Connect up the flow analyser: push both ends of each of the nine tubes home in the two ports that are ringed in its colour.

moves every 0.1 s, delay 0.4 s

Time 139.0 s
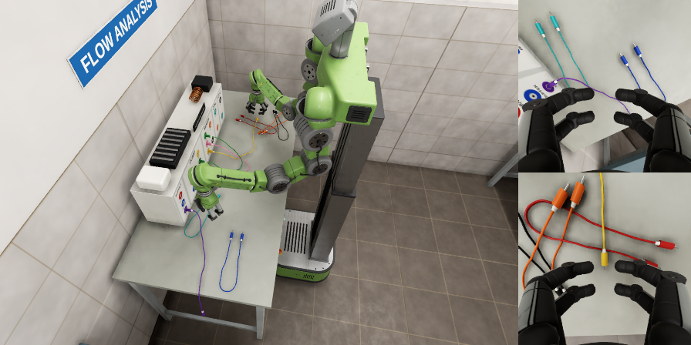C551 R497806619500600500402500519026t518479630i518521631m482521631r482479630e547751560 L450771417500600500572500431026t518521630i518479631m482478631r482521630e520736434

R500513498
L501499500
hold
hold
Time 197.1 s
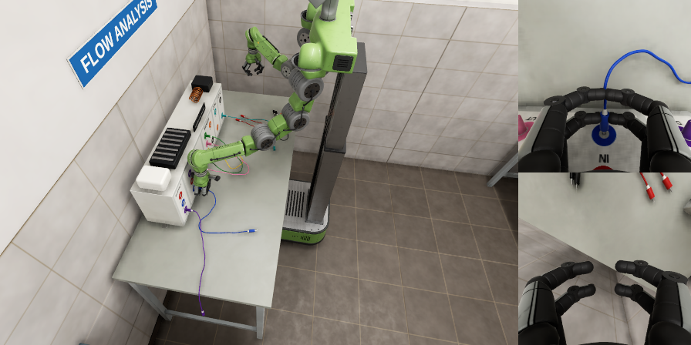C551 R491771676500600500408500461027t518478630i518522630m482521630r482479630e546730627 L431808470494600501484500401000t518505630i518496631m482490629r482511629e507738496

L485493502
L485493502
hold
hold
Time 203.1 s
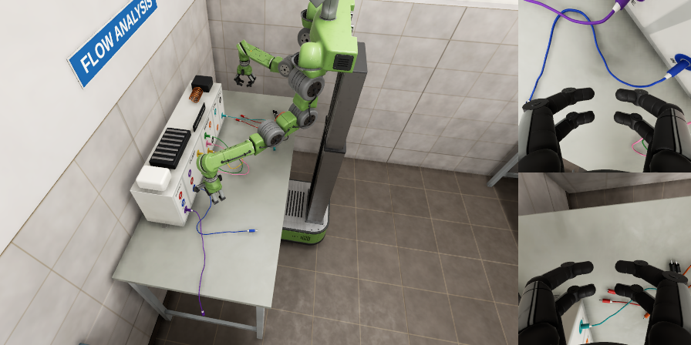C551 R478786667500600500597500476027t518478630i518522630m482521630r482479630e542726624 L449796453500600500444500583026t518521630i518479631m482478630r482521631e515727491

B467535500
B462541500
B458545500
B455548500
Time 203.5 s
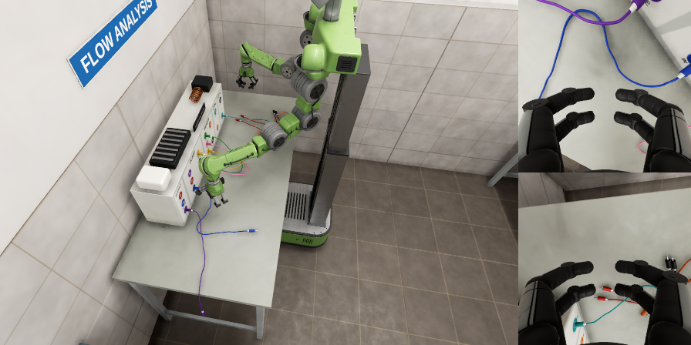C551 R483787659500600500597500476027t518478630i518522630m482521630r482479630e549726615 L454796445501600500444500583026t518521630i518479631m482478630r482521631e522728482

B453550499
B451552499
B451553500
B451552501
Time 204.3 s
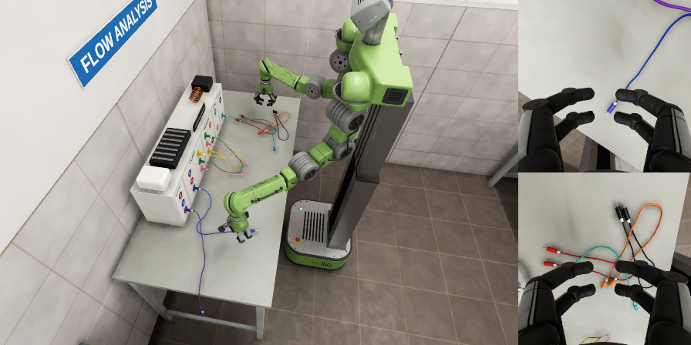C551 R514786612500600500597500476027t518478630i518522630m482521630r482479630e578726570 L485796398500600500444500583026t518521630i518479631m482478630r482521631e551727437

B471531499
B477524500
B483518500
B490511500
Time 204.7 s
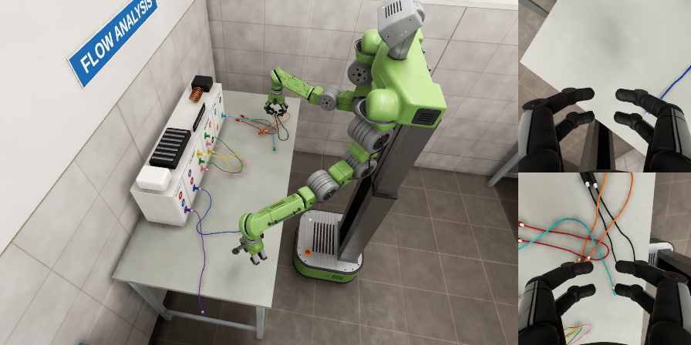C551 R528786591500600500597500476027t518478630i518522630m482521630r482479630e592726549 L499796377500600501444500583026t518521630i518479631m482478630r482521631e565727416

hold
hold
hold
hold
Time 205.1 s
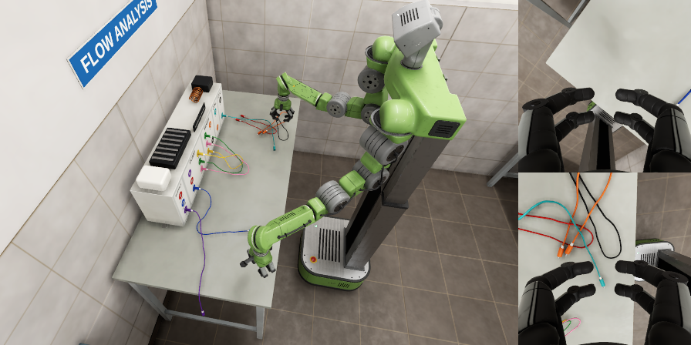C551 R534786582500600500597500476027t518478630i518522630m482521630r482479630e598726540 L505796368500600501444499583026t518521630i518479631m482478630r482521631e571727407

hold
hold
hold
hold
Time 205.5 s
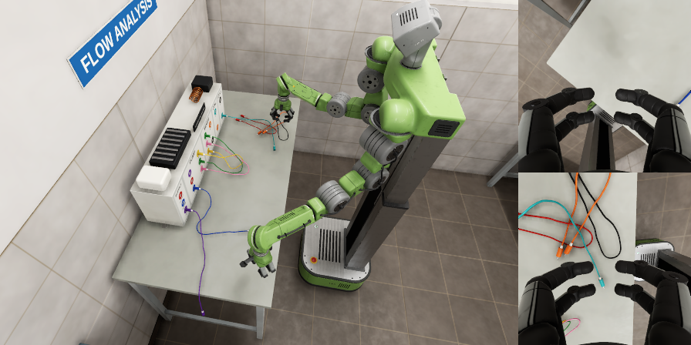C551 R533787583500600500597500476027t518478630i518522630m482521630r482479630e598726540 L504796369501600500445500583026t518521630i518479631m482478630r482521631e571727407

hold
hold
R498503494500498500500
R495507485500495500500
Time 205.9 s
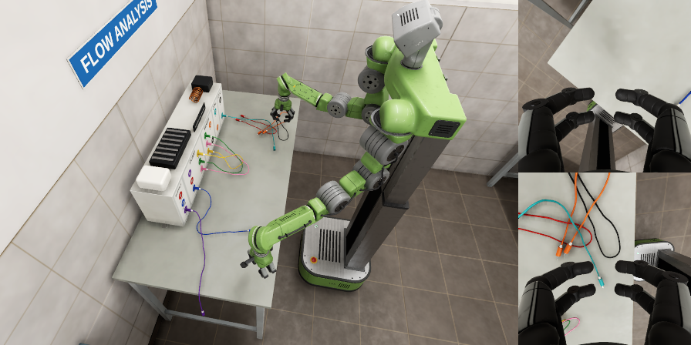C551 R534786582500600500597500476027t518478630i518522630m482521630r482479630e598726540 L505796368500600501444500583026t518521630i518479631m482478630r482521631e571727407

R489517471500490500500
R483526459500486500500
R480532453500484500500
R481531455500484501500
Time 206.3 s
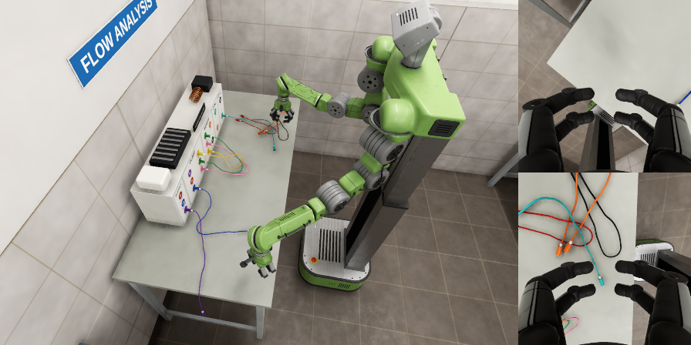C551 R532788580500600500598500479027t518478630i518522630m482521630r482479630e598726539 L504796369500600500444500583026t518521630i518479631m482478630r482521631e571727407

R486524465499489501500
R492514478
R496506490
hold
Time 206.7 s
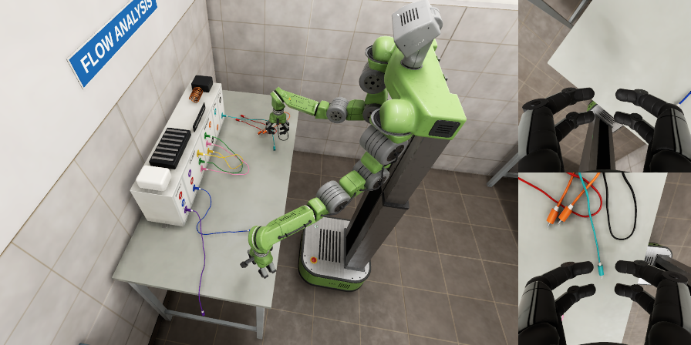C551 R525800562501600501600499500027t518478630i518522630m482521630r482479630e596731534 L504796369500600500444500583026t518521630i518479631m482478630r482521631e571727407

hold
hold
R502507505
R503516511
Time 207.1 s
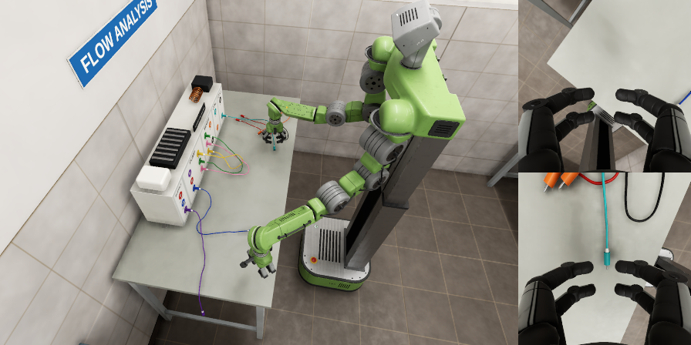C551 R522804556501600500600499504027t518478630i518522630m482521630r482479630e595733533 L504796369500600500444500583026t518521630i518479631m482478630r482521631e571727407

R504529516500501500500
R503537518
R503535513500501500500
R502525506
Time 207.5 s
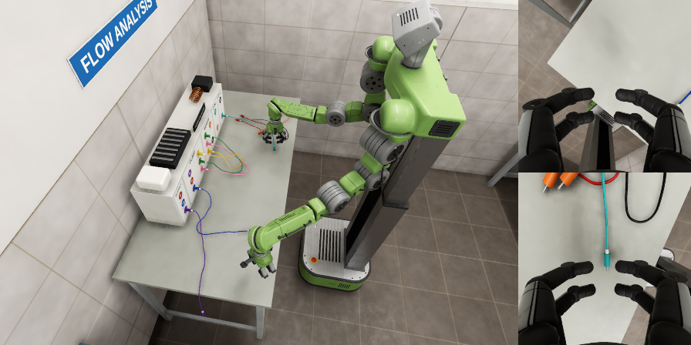C551 R523807558500600500600500504027t518478630i518522630m482521630r482479630e595734533 L504796369500600501444500583026t518521630i518479631m482478630r482521631e571728407

R502513502
hold
R501499500
hold
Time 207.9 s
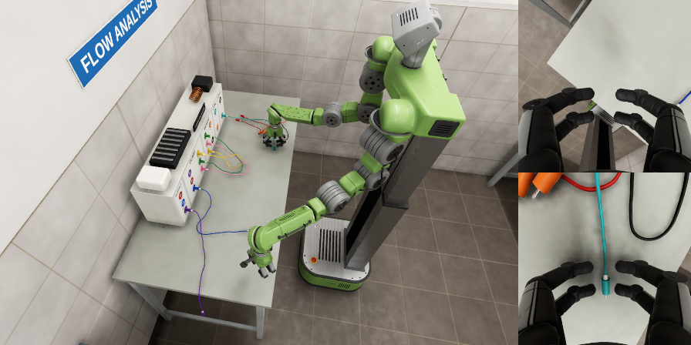C551 R523820563501600499600499503027t518478630i518522630m482521630r482479630e592738536 L504796369500600500444500583026t518521630i518479631m482478630r482521631e571727407

Rt500502500i500498500m500498500r500503500
Rt500504500i500496500m500496500r500505500
Rt500504500m500496500
Rt500504500i500496500m500496500r500505500
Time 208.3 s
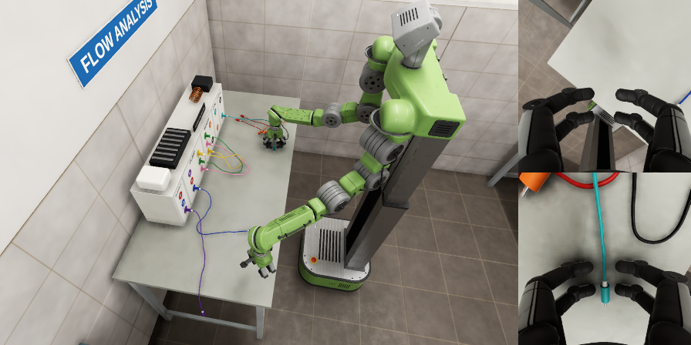C551 R523821563501600500600499503027t518478630i518522630m482521630r482479630e593738536 L504796369500600501444500583026t518521630i518479631m482478630r482521631e571727407

Rt500503500i500496500m500496500r500505500
Rt500503500i500496500m500496500r500505500
Rt500503500i500496500m500496500r500505500
Rt500503500i500496500m500496500r500505500
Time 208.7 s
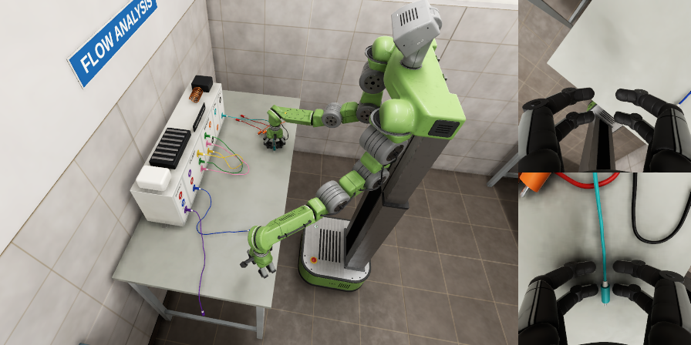C551 R523822563501600500600499503019t518483631i518518630m482517630r482484630e592738536 L504796369500600500444500583026t518521630i518479631m482478630r482521631e571727407

Rt500504500i500496501m500501500r500499500
Rt500504500i500496501m500501500r500499500
Rt500504500i500495500r500499499
Rt500504500i500495500
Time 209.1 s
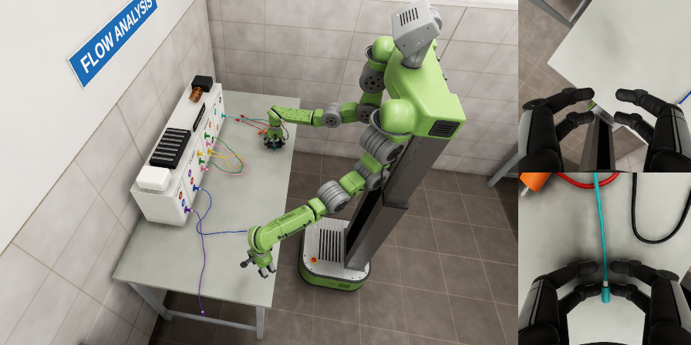C551 R523821563501600500600499503011t518486631i518513630m482514631r482488631e593738536 L504796369500600500444500583026t518521630i518479631m482478630r482521631e571727407

Rt500504500i500495500
Rt500504500i500495500
Rt500504499i500494499
Rt500501498i500497498m500499499r500501499
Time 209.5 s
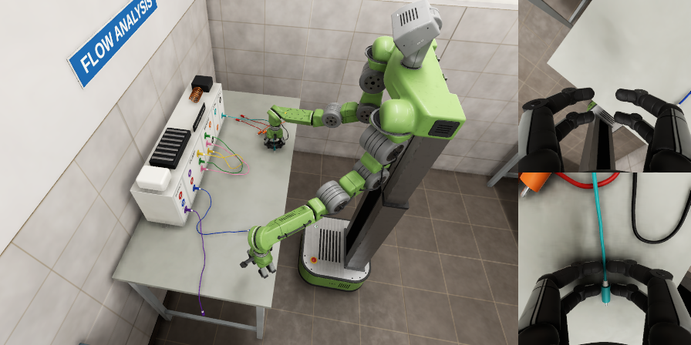C551 R523821563501600500600499503002t518491631i518508631m482515631r482487631e593738536 L504796369500600500444500583026t518521630i518479631m482478630r482521631e571727407

Rt500512490i500481486m500482489r500518489
Rt500522481i500469470m500469475r500531475
Rt500527474i500463458m500464465r500536464
Rt501525476i500464460m500465467r500535466
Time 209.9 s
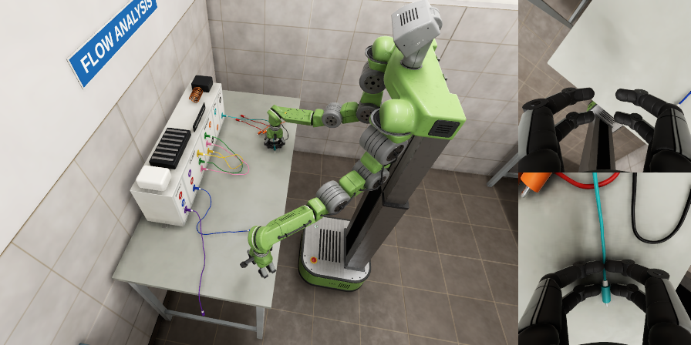C551 R523821563501600500600499503000t518492632i518507632m482515631r482487630e593738536 L504796369500600501444500583026t518521630i518479631m482478630r482521631e571727407

Rt501523479i500466464
hold
hold
Ri500466463
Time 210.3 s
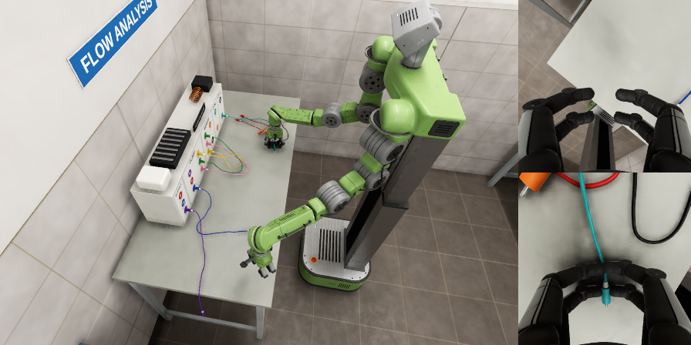C551 R523822563501600500600499503000t517495628i518503629m482512628r482490628e593738536 L504796369500600500444500583026t518521630i518479631m482478630r482521631e571727407

Rt501525476i500465461m500465468
hold
hold
hold
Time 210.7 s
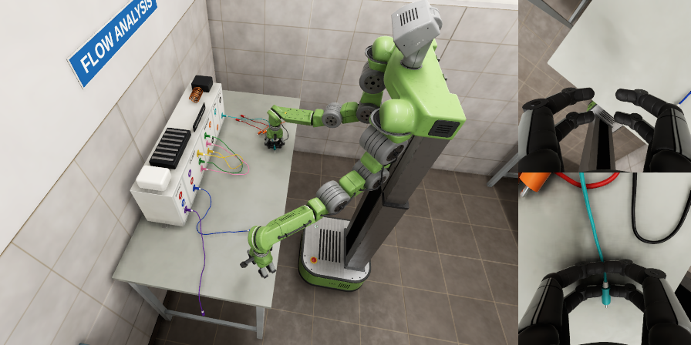C551 R523821563501600500600499503000t518495630i518505630m482512628r482490628e593738536 L504796369500600500444500583026t518521630i518479631m482478630r482521631e571727407

hold
hold
hold
hold
hold
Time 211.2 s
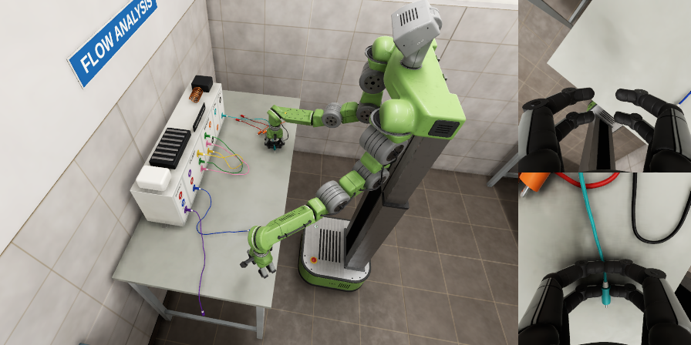C551 R523821563501600500600499503000t519495630i518505630m482512628r482490628e593738536 L504796369500600500444500583026t518521630i518479631m482478630r482521631e571727407

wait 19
R500492501
R500482501
R499465502
R498452502e500482500
R495440503e497476501
R494436503
R490435503500499500500
